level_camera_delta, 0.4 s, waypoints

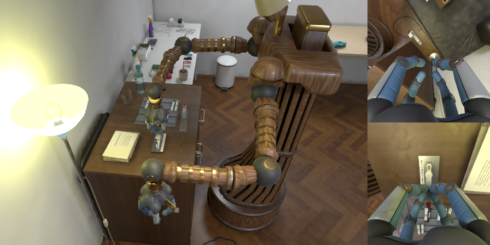R -152 1111 1169, 1 100 -2, -64 2 77, 10, tips 0 -15 178, 15 2 178, 1 15 177, -16 -2 178. L -109 1044 601, 0 100 0, 3 0 -100, 33, tips 0 26 179, 26 0 179, 0 -26 178, -27 0 179. Base. Camera 2062, 0 67 74, 100 0 0

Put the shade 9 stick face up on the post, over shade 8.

R498508490501500500491t500504498i493499497m499494497r507501497 L500500500500501500499t500499499i500499500m500500500r500500500 B500500500
